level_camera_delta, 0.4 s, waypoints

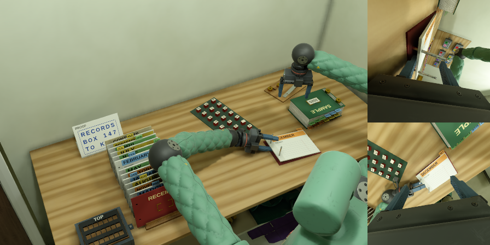R 468 1130 1330, 0 100 0, 100 0 -9, 102. L 398 1342 1236, 98 19 -1, 19 -98 7, 56. Base. Camera 1388, 0 70 72, 100 1 0

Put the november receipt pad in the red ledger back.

R500500500 L457491482500500499460 B500500500
